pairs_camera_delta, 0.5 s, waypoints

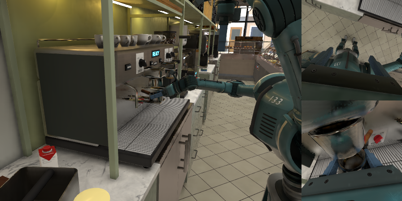R 24 -29 1155, -86 29 41, 34 -26 90, 74. L 227 -173 679, -1 96 29, 30 -27 91, 110. Camera 550, 1 -96 -29

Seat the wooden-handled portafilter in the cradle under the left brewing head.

R: rotation rx=+0.1 ry=+0.0 rz=+0.1 grip=+18 | L: position x=+0 y=+0 z=+0
